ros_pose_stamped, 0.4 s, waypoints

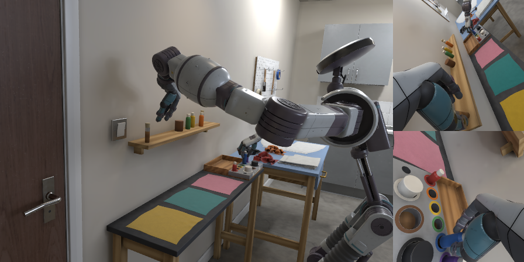R 633 -427 898, 29 -27 -92, 75 66 4, 20, tips 21 36 153, 30 76 156, 6 76 155. L 706 518 1256, 36 6 -93, -17 99 0, 38, tips 21 -28 154, 30 -87 155, 6 -87 155. Base. Camera 51 1520 1437, 44 -88 -19, -89 -46 6
right_pose: {position: {x: 0.6330, y: -0.4266, z: 0.8978}, orientation: {x: 0.404, y: 0.892, z: -0.065, w: 0.190}}
right_gripper: {position: 0.0198}
right_thumb: {thumb_x: 0.0208, thumb_y: 0.0360, thumb_z: 0.1534}
right_index: {index_x: 0.0296, index_y: 0.0762, index_z: 0.1556}
right_middle: {middle_x: 0.0060, middle_y: 0.0761, middle_z: 0.1545}
left_pose: {position: {x: 0.7058, y: 0.5179, z: 1.2562}, orientation: {x: -0.081, y: 0.979, z: 0.015, w: 0.186}}
left_gripper: {position: 0.0384}
left_thumb: {thumb_x: 0.0210, thumb_y: -0.0281, thumb_z: 0.1536}
left_index: {index_x: 0.0299, index_y: -0.0867, index_z: 0.1550}
left_middle: {middle_x: 0.0057, middle_y: -0.0871, middle_z: 0.1546}
base: {forward: 0.0000, left: 0.0000, turn_left: 0.000}

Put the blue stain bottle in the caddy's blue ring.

right_pose: {position: {x: 0.6329, y: -0.4267, z: 0.8864}, orientation: {x: 0.406, y: 0.892, z: -0.062, w: 0.190}}
right_gripper: {position: 0.0052}
right_thumb: {thumb_x: 0.0227, thumb_y: 0.0497, thumb_z: 0.1506}
right_index: {index_x: 0.0292, index_y: 0.0651, index_z: 0.1524}
right_middle: {middle_x: 0.0056, middle_y: 0.0722, middle_z: 0.1526}
left_pose: {position: {x: 0.7061, y: 0.5181, z: 1.2562}, orientation: {x: -0.081, y: 0.979, z: 0.015, w: 0.186}}
left_gripper: {position: 0.0383}
left_thumb: {thumb_x: 0.0211, thumb_y: -0.0282, thumb_z: 0.1536}
left_index: {index_x: 0.0299, index_y: -0.0869, index_z: 0.1550}
left_middle: {middle_x: 0.0057, middle_y: -0.0870, middle_z: 0.1546}
base: {forward: -0.0001, left: -0.0002, turn_left: 0.000}
